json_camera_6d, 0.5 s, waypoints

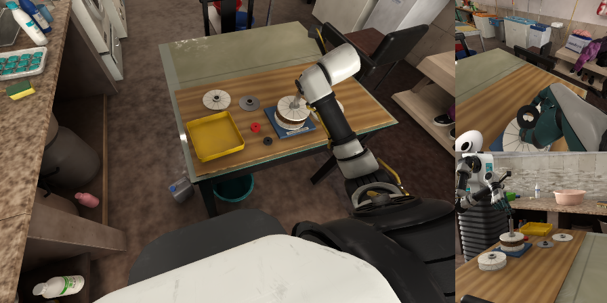R 275 -250 664, -30 10 95, 80 -52 31, 25, tips 15 18 124, 15 73 125, 7 44 64, -10 41 57, -21 41 52. Base. Camera 670, 1 -51 -86
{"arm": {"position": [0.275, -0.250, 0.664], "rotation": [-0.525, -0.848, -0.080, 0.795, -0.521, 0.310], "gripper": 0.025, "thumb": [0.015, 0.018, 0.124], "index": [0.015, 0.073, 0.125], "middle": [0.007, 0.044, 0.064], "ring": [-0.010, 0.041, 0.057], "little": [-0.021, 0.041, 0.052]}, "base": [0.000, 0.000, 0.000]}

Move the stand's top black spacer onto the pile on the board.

{"arm": {"position": [0.347, -0.260, 0.686], "rotation": [-0.530, -0.844, -0.080, 0.790, -0.526, 0.314], "gripper": 0.010, "thumb": [0.016, 0.034, 0.121], "index": [0.017, 0.058, 0.122], "middle": [0.007, 0.045, 0.063], "ring": [-0.011, 0.042, 0.057], "little": [-0.022, 0.042, 0.051]}, "base": [0.000, 0.000, 0.000]}
